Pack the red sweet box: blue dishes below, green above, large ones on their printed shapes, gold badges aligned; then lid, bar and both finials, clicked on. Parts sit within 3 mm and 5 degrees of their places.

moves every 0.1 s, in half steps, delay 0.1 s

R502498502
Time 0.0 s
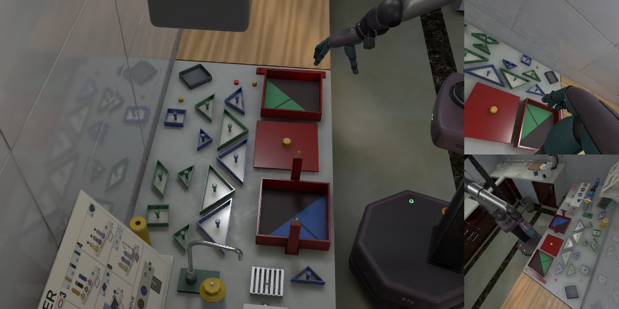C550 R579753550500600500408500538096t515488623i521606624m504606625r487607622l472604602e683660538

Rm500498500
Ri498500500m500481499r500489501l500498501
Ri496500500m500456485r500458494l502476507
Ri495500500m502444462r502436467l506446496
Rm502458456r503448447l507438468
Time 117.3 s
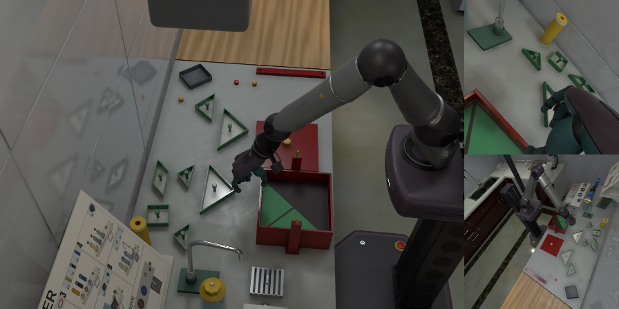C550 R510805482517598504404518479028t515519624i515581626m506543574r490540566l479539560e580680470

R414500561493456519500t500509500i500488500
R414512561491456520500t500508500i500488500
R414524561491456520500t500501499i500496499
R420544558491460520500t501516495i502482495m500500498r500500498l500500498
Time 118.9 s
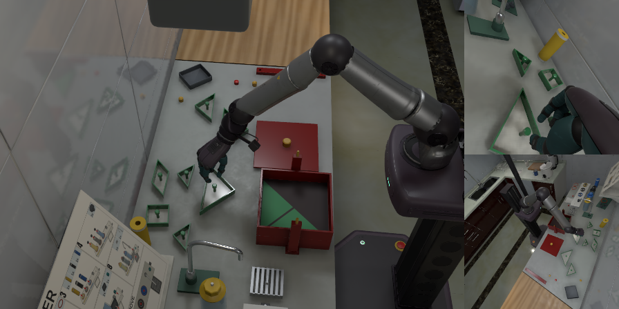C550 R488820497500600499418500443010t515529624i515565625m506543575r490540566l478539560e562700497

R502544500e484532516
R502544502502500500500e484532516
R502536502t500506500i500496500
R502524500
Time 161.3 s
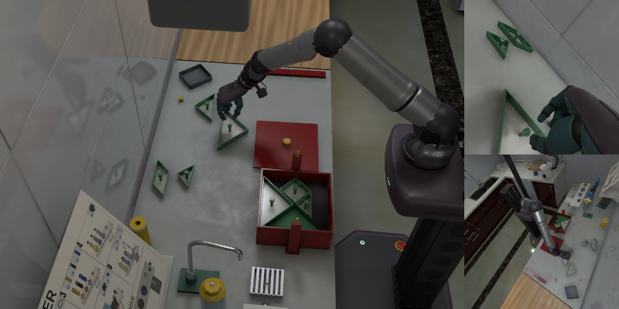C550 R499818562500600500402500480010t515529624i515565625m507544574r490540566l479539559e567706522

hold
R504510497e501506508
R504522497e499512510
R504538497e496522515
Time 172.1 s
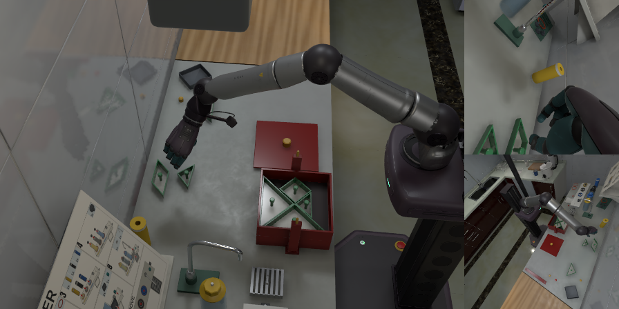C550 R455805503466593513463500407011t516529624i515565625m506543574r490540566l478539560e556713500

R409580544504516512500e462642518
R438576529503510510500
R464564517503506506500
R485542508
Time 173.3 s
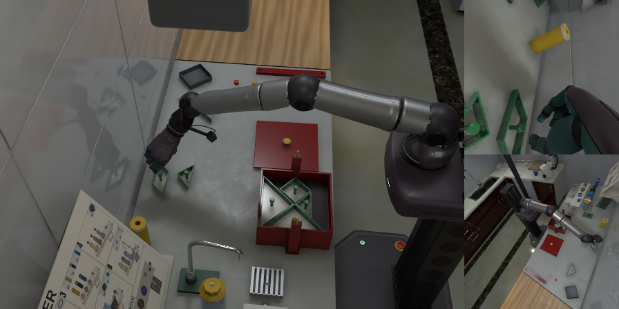C550 R444818508463591517458500409011t516529624i515565625m506543574r490540566l478539560e550735503

hold
R504508499
R504520499
R504536499
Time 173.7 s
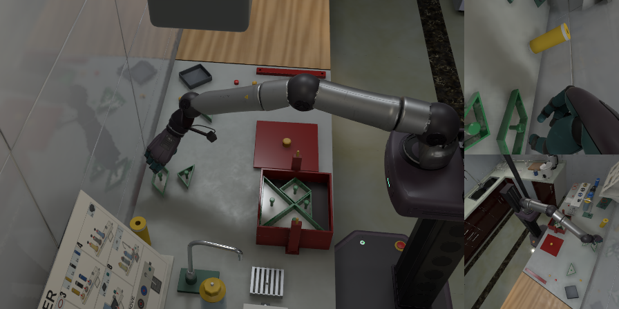C550 R444819508463591517457500409011t516529624i515565625m506543574r490540566l478539560e550736503

R504544501
R504544501
R504538501t499505500i500495500
R502524500
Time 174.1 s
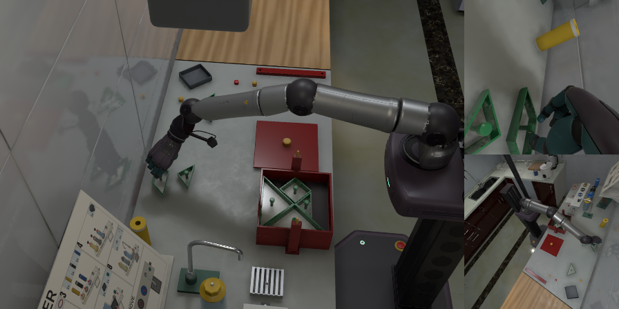C550 R444827508463591517458500409008t515531624i515563626m506543574r490540566l478539560e549741503

R502514500t499505500i500495500
Rt500505500i501495500
Rt500501500i500498500
Rt501505498i501495498m500500499r500500499l501500499
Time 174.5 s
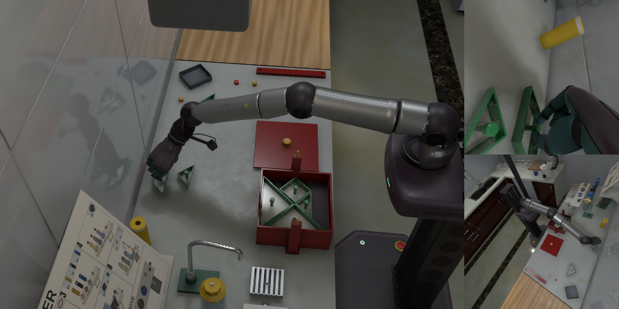C550 R444828508463591517458500409004t514533625i516560626m506544574r490540566l478539560e549743503

Rt501509497i501491497m500500497r500500497l501500497
Rt502509497
Rm500500497r500500497l501500497
Rt502509498m500500497r500500497l501501497
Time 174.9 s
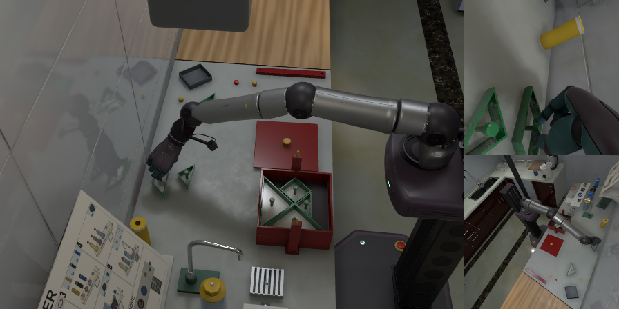C550 R444828508463591517458500409003t515534624i516559625m507544571r490540563l479539557e549743503

Rm500500497
R502496502m500500497r500500497l500500498
R504484499m500500497r500501497l500500498
R504466499
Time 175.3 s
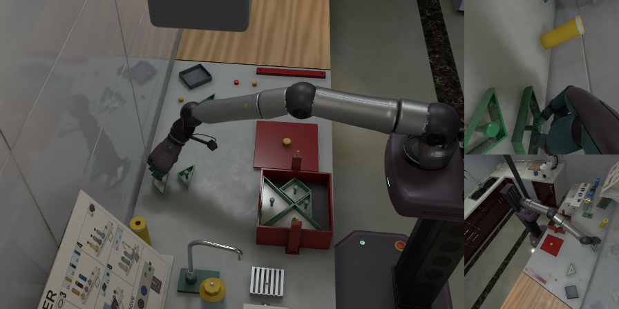C550 R444828508463591517458500409003t515534624i516559626m507544568r490540560l479539554e549743503

R508438497m500500497r500501497l500501498
R513414492
R526394484m500500497r500501498l500501498e518388487
R539382474e530368483
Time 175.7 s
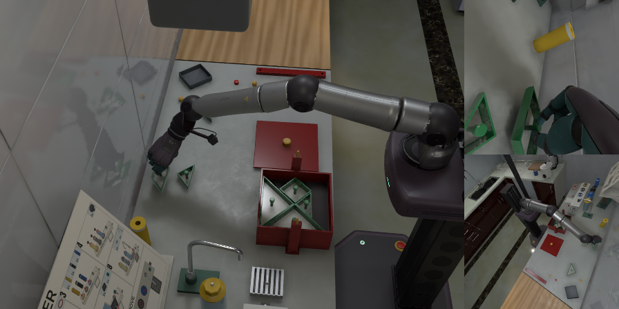C550 R446817507463591517457500410003t515534624i516559626m507544565r490541557l478540552e550731502

R557382461
R572390451t500508497m500501499r500501499l500501499
R588410439500500500500
R599428433
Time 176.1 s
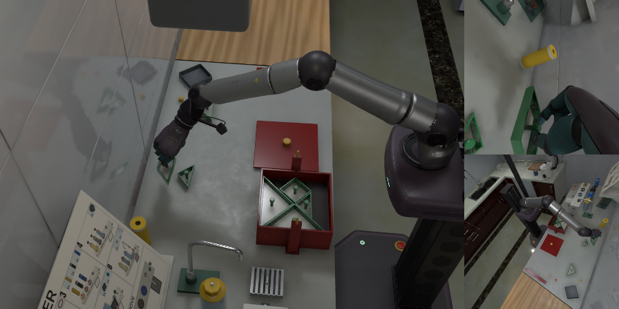C550 R455800500463591517457500410003t515534624i516559626m507545563r490542556l478541551e557708498

R608454425
R612478423e564406482
R605508430e550434495
R590528440e533460505
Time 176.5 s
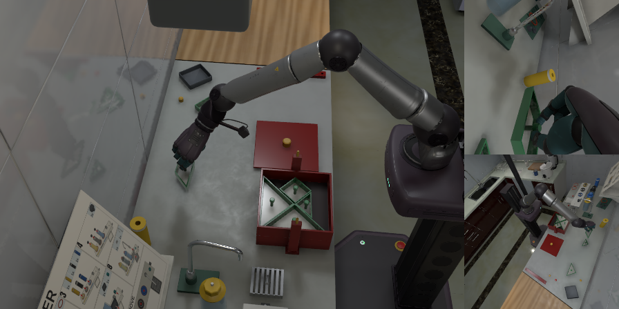C550 R473796487462591517457499410003t515534624i516559626m507545563r490542556l478542551e568692495

R565542458e514486510
R541542474e500504512
R520532487
hold
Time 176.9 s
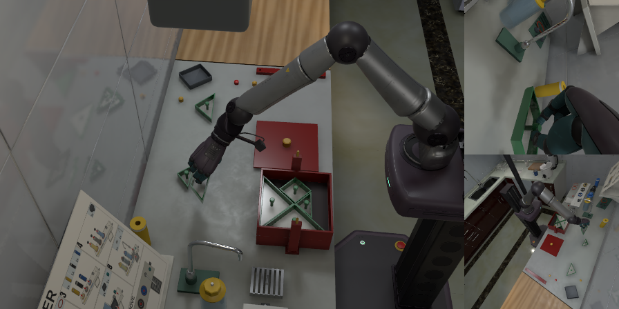C550 R479802483463591517457500410003t515534624i516559626m507545563r490542556l478542551e569690497

hold
hold
hold
hold
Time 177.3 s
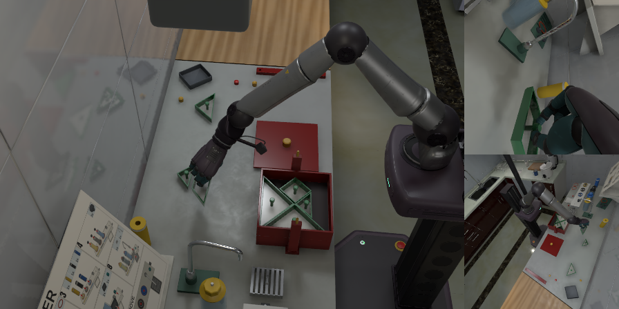C550 R479802483463591517457500410003t515534624i516559626m507545563r490542556l478542551e569691497

hold
hold
R502498502
hold
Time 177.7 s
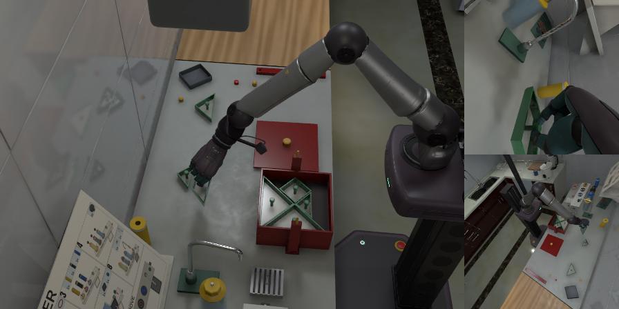C550 R479802483463591517457500410003t515534624i516559626m507545563r490542556l478542551e569691497

hold
B500496500
B500486500
B500470500
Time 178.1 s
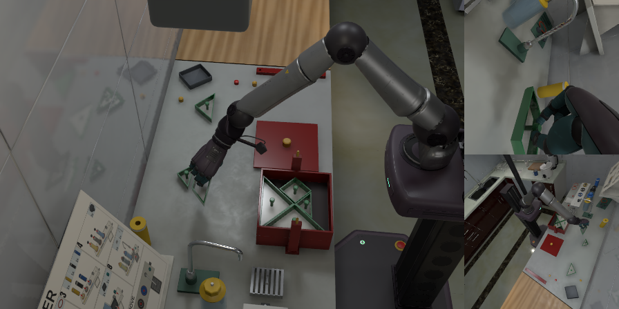C550 R479802484463591518457500410003t515534624i516559626m507545563r490542556l478542551e569691499

B501455501
B501445501
B501441501
Rt500508498i502491497r499501500 B501442500
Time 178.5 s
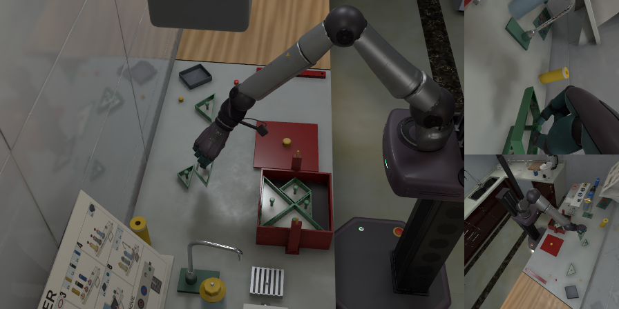C550 R482802509463591517457500409003t515534624i516559626m507545563r490542556l478542551e571691520

B501448501
B500458501
B500472500
hold
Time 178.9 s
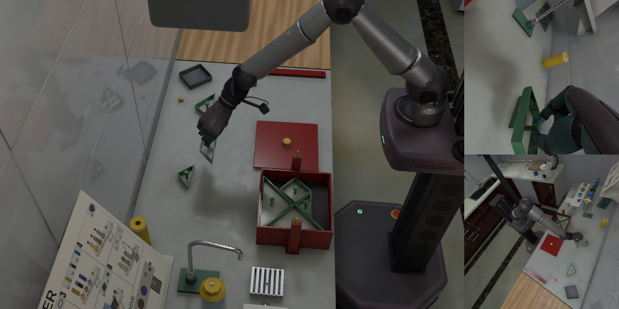C550 R483802524463591517458499409003t515533624i517559625m507545563r489543556l478542550e573691538

hold
hold
R502498500
hold
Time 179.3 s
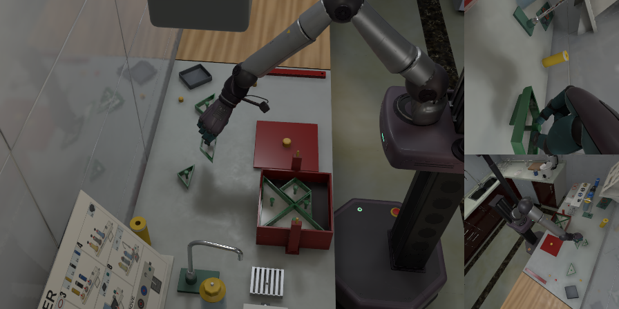C550 R483802523463591517458500409003t515533624i517559625m507545563r489543556l478542550e573691538

hold
hold
hold
R517494491
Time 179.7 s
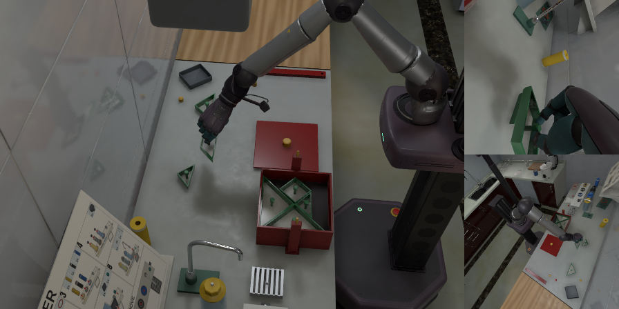C550 R483802524463591517458500409003t515533624i517559625m507545563r489543556l478542550e573691538

R533490479
R559486461
R579482446
R597478433
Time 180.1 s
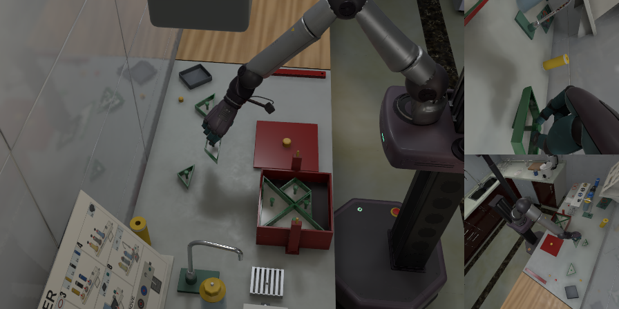C550 R490801519463591517458500409003t515533624i517559625m507545563r489543556l478542550e577687538

R608478425t502508498
R616478420e558452510
R620480420500498498500
R622480419
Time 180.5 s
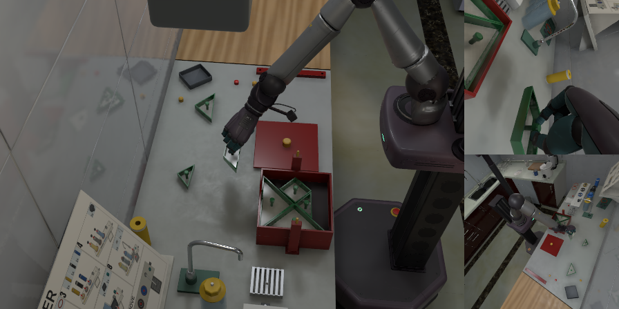C550 R509797505462591517458499409003t516533624i517559625m507545563r489543556l478542550e586679539

R623482417
R623484417
R621488417
R622488419
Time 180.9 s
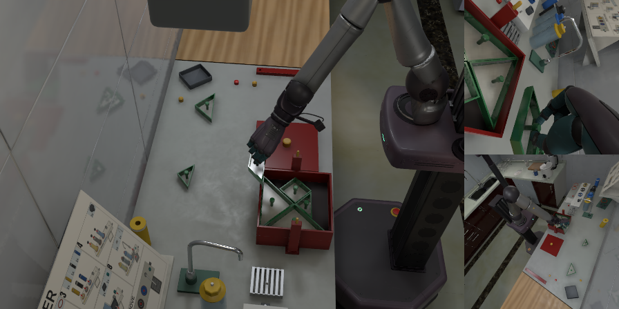C550 R527795492463591517459500409003t516533624i517559625m507545563r489543556l478542550e595671529

R620490420500500500500
R620492420
R620496420
R620504420500498500500
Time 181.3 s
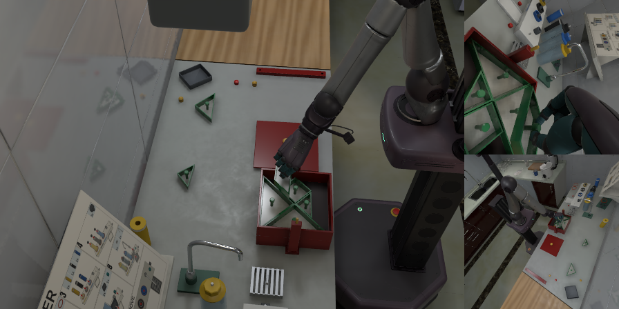C550 R545794479463591517459500409003t516533624i517559625m507545563r489543556l478542550e606667516

R618510422
R607522430
R592532440
R567538458
